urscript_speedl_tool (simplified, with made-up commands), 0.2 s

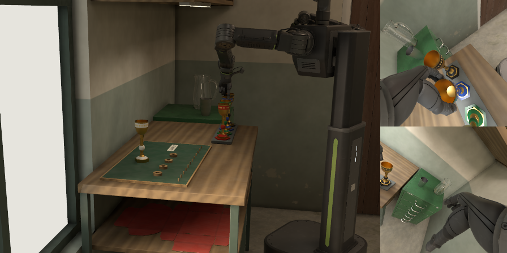R 549 210 2861, 0 100 0, -90 0 44, 81, tips 13 -10 103, 18 89 104, 3 90 105, -11 90 102, -24 88 86. L 202 450 2528, 0 94 -35, 2 -35 -94, 50, tips 13 -8 105, 20 -71 106, 5 -71 105, -8 -35 48, -18 -34 43. Base. Camera 1394, 0 23 97, 100 -1 0

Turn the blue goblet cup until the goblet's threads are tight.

right: speedl(in_tool([0.000, 0.000, 0.000, 0.00, 0.00, 0.00]), a=5)
right: rq_move(0)
right: set_thumb([0.000, 0.000, 0.000])
right: set_index([0.000, 0.000, 0.000])
right: set_middle([0.000, 0.000, 0.000])
right: set_ring([0.000, 0.000, 0.000])
right: set_little([0.000, 0.000, 0.000])
left: speedl(in_tool([-0.001, -0.001, 0.000, -0.02, -0.75, 2.05]), a=5)
left: rq_move(144)
left: set_thumb([0.000, 0.007, 0.000])
left: set_index([-0.001, -0.005, 0.000])
left: set_middle([0.000, -0.005, 0.000])
left: set_ring([0.000, 0.000, 0.000])
left: set_little([0.000, 0.000, 0.000])
set_base([0.000, 0.000, 0.00])
